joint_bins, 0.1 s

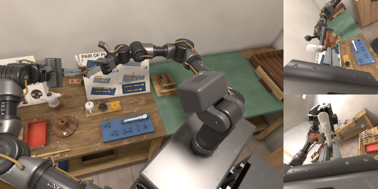R joints 82 34 -82 93 -4 30 -64, 588 13 426, 1 100 6, 85 2 -53, 13. L joints 103 24 -85 65 -53 59 4, 603 41 450, -24 -88 -41, -48 48 -74, 2. Torso joints 739. Base. Camera 49 292 1047, 38 -47 -80, -73 -68 5

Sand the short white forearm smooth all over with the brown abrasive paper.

128 128 128 129 128 127 128 0 128 129 129 129 128 128 128 0 128 128 128 128
